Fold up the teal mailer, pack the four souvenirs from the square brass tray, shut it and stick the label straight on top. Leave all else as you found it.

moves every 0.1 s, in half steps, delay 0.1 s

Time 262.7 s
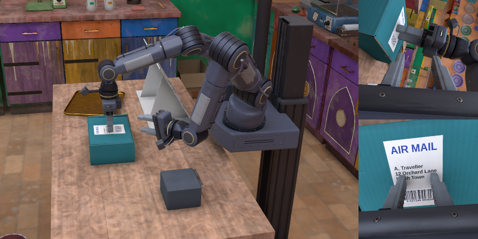C525 R440707664500600500481500598036e513624681 L471686636420514559480402496041e539604589

R509476505
R537474510
R560486514
R549506509
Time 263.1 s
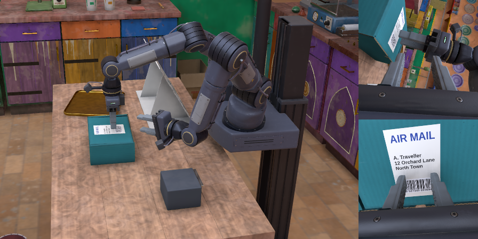C525 R445703665500600500481500598036e517620681 L471686636420514559480402496041e539604589

R523524506
R505526503
R501516502e498516493
hold
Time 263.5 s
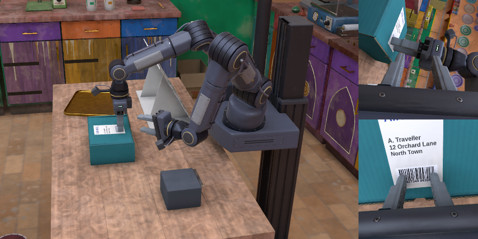C525 R450707665500600500481500598036e521618679 L471686636420514559480402496041e539604589

R501506502
hold
hold
R501476502 L501500502500500500529
R502446509501500498534
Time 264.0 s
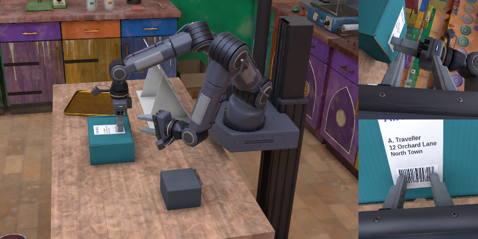C525 R450707666500600500481500598036e522619679 L471686636420514559480402496041e539604589

R497426541
R494432577e501452527
R489446603e495454532
R487462610e488460536
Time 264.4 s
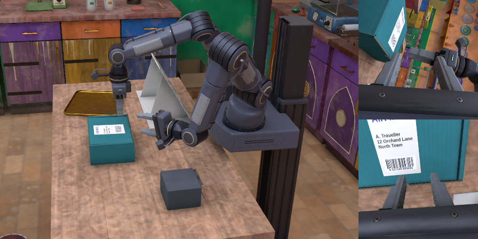C525 R449693676500600500481500598041e523611683 L471686637420514559480402496060e539604589

R487470617e481462540
R487470617e479466540
R489474601e480472536
R492480576e484482529
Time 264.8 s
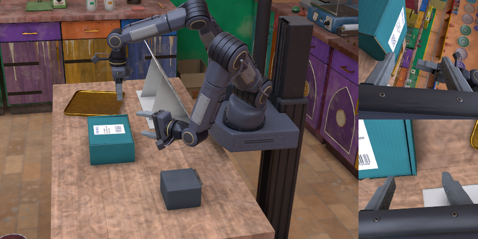C525 R445686700500600500481500598070e519602692 L471686637420514559480402496070e539604589

R497488543
hold
hold
R501500502
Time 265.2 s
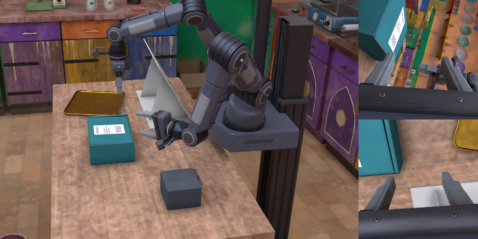C525 R445685708500600500481500598070e517599696 L471686636420514559480402496070e539604589

R501500502
hold
hold
hold
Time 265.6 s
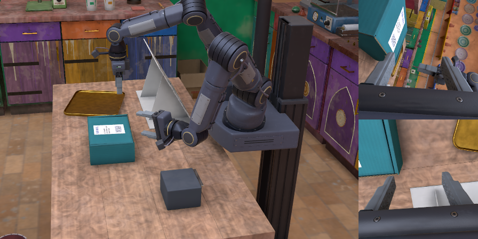C525 R445685708500600500481500598070e517599696 L471686637420514559480402496070e539604589

hold
hold
hold
hold
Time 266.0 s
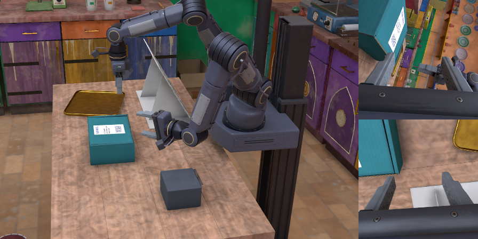C525 R445685708500600500481500598070e517599696 L471686637420514559480402496070e539604589

done
